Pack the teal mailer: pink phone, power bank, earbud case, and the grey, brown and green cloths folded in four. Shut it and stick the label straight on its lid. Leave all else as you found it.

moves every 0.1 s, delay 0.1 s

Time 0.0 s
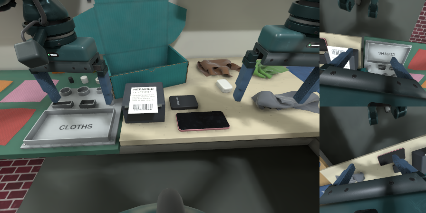C542 R555549305500600500400500505110e617505264 L459554311501600500400501506110e390512281 E503542

hold
R500498500 L500498500
R500493500e500493500 L500493500e500493500
R500486500e500486500 L500486500e500486500
R500480500e500480500 L500480500e500480500
R500476500e499478500 L500476500e501478500
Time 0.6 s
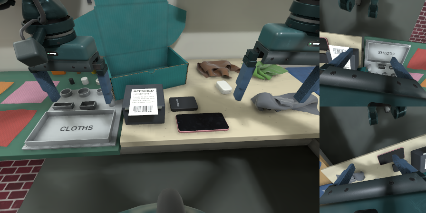C542 R555548305500600500400500505110e617504264 L459554311501600500400501506110e390511281 E503542

R500474500e499477500 L500474500e501477500
R500476500e500478500 L500476500e501478500
R500478500e500479500 L500478500e500478500
R500479500e500479500 L500479500e500479500
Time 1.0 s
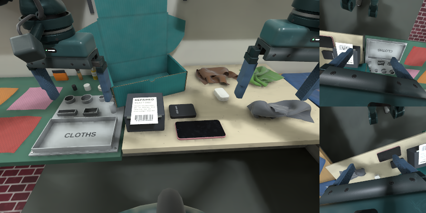C542 R555547305500600500400500505110e617503264 L459552311501600500400501506110e391510281 E503542

R500481500e500479500 L500480500e500480500
R500481500e500480500 L500480500e500480500
R500480500e500480500 L500480500e500480500
R500479500e500480500 L500480500e500480500
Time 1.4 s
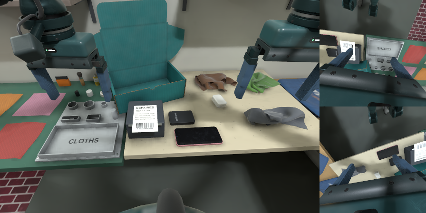C542 R555547305500600500400500505110e617503264 L459552311501600500400501506110e391510281 E503542

R500480500e500480500 L500481500e500480500
R500481500e500480500 L500481500e500480500
R500481500e500480500 L500480500e500480500
R500481500e500480500 L500480500e500480500
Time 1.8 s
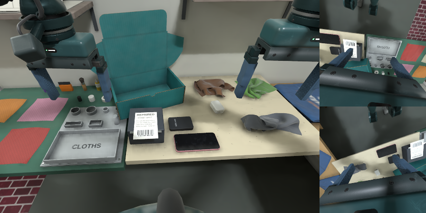C542 R555547305500600500400500505110e617504264 L459552311501600500400501506110e391511281 E503542

R500483500e501481500 L500483500e499481500
R500488500e501484501 L500489500e499484500
L500495500
R500499500
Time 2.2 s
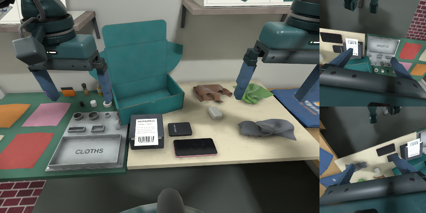C542 R555549305500600500400500505110e617505264 L459554311501600500400501506110e390512281 E503542

hold
hold
hold
E500498
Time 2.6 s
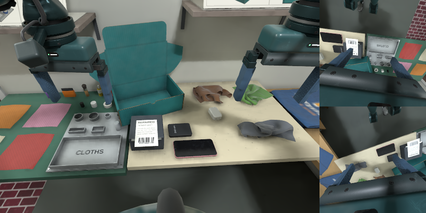C542 R555549305500600500400500505110e617505264 L459554311501600500400501506110e390512281 E503542

E503487
E506470
E508460
E507467
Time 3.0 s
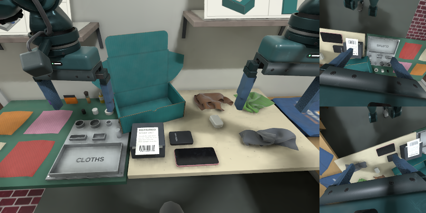C537 R557551303500600500400500507110e618507261 L460556311501600500400501508110e391514282 E504537

hold
hold
hold
hold
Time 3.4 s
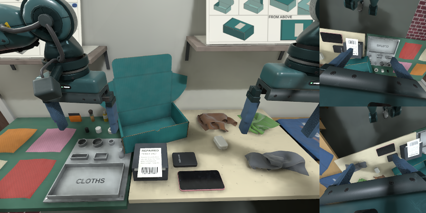C533 R558553301500600500400500509110e619509259 L462558311501600500400501509110e392516283 E505533

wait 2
E499498
E489483
E471455
E451423
E438402
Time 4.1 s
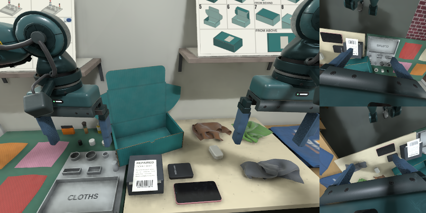C525 R550557305500600500400500499110e615513268 L454562306501600500400501500110e387520272 E500525

E437400
E450421
hold
hold
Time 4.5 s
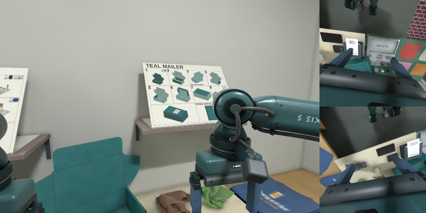C505 R530568315500600500403500477110e601524293 L436573293501600500402501478110e379531245 E487504

hold
hold
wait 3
E502507
E507529
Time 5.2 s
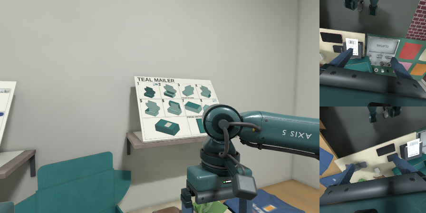C503 R529568315500600500403500475110e600524295 L435574292501600500403501476110e378531243 E486503

E515562
E524596
E530620
E531628
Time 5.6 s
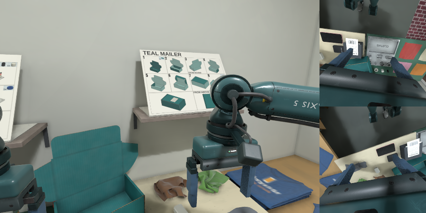C514 R533563313500600500402500480110e603519289 L438568295501600500402501481110e379526249 E489514

E529618
E522590
E513554
hold
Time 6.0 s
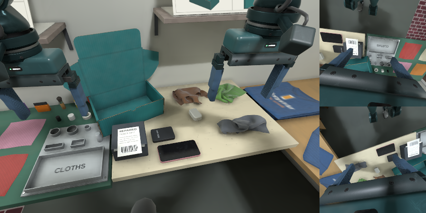C545 R545547311500600500400500493110e612503278 L448553306501600500400501494110e384510268 E496545

hold
hold
hold
hold
hold
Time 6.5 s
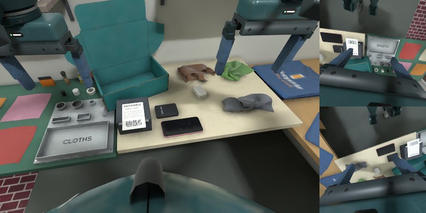C548 R546546312500600500400500494110e612502278 L449551307501600500400501495110e385509270 E497548

hold
B502496501
B505491503
B509485504
B512480506
B515475507
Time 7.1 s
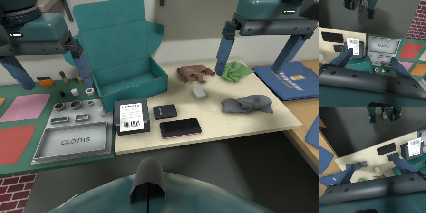C548 R546546312500600500400500494110e613502279 L449551307501600500400501495110e386509270 E497548

B517471508
B519468509
B521465510
B522464511
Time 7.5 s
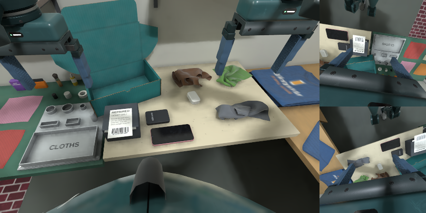C548 R546546312500600500400500494110e614502280 L449551307501600500400501495110e386509271 E497548

B523463511
B522463511
B522463511
B521465511
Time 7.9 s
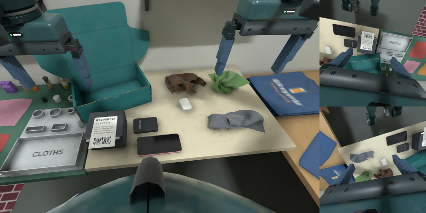C548 R546546312500600500400500494110e614502279 L449551307501600500400501495110e386509270 E497548

B520468510
B517471508
B514475507
B512480506
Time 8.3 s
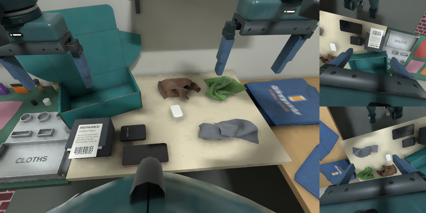C548 R546546312500600500400500494110e613502279 L449551307501600500400501495110e386509270 E497548

B509485504
B506490503
hold
hold
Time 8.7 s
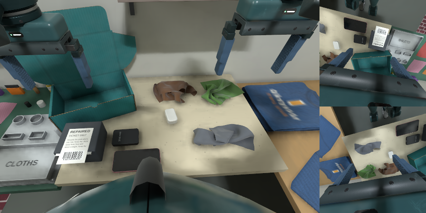C548 R546546312500600500400500494110e612502278 L449551307501600500400501495110e385509270 E497548

hold
hold
hold
L503504499500497500472
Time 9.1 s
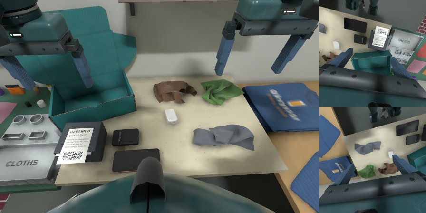C548 R546546312500600500400500494110e612502278 L449551307501600500400501495110e385509270 E497548

L506508498500493500500
L510514497500488500500
L513518496500485500500
L514520495500483500500
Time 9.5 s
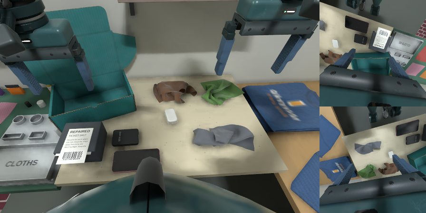C548 R546546312500600500400500494110e612502278 L452555306501600500401501483088e386509272 E497548

L514519496500483500500
L514519496500483500500
L514519496500483500500
L514519495500483500500e508498508
